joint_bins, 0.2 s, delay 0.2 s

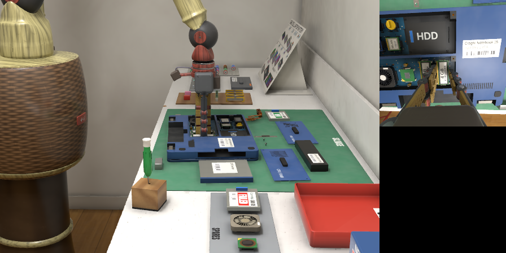R joints -1 29 39 86 1 26 -16, 587 8 39, 0 1 -100, 27 -96 -1, 29. Torso joints 299. Base. Camera 939 -1522 511, -24 93 -28, 97 25 -1

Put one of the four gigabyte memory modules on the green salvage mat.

128 127 128 128 128 129 128 39 128 128 128 128
